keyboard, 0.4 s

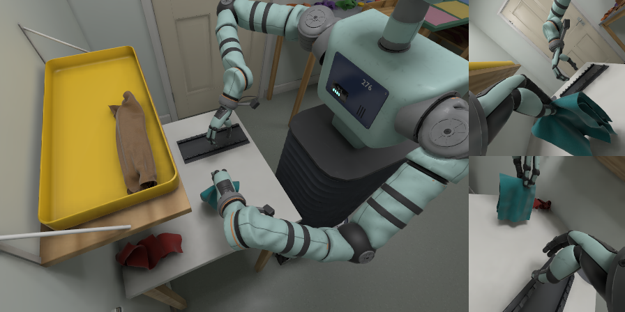R -25 607 518, 11 98 -13, -78 0 -63, 40, tips 13 13 104, 17 65 106, 3 66 105. L -24 564 324, -20 87 45, 36 50 -79, 1, tips 10 -30 106, 14 -42 105, 3 -44 107. Base. Camera 709, 2 80 59, 100 -3 0

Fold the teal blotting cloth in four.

L> x1
